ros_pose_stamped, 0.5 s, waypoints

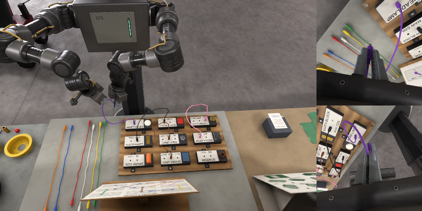R 451 -58 305, -27 26 -93, -70 -71 0, 2. L 415 -19 214, 16 -23 -96, 82 58 0, 10. Base. Camera 1060 174 1032, -61 3 -79, 5 100 0
right_pose: {position: {x: 0.4514, y: -0.0585, z: 0.3054}, orientation: {x: -0.909, y: 0.371, z: 0.175, w: 0.072}}
right_gripper: {position: 0.0023}
left_pose: {position: {x: 0.4145, y: -0.0185, z: 0.2135}, orientation: {x: 0.455, y: 0.880, z: -0.065, w: 0.122}}
left_gripper: {position: 0.0105}
base: {forward: 0.0000, left: 0.0000, turn_left: 0.000}

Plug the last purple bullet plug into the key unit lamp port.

right_pose: {position: {x: 0.4514, y: -0.0584, z: 0.3054}, orientation: {x: -0.909, y: 0.371, z: 0.175, w: 0.072}}
right_gripper: {position: 0.0303}
left_pose: {position: {x: 0.4144, y: -0.0185, z: 0.2136}, orientation: {x: 0.454, y: 0.880, z: -0.065, w: 0.123}}
left_gripper: {position: 0.0003}
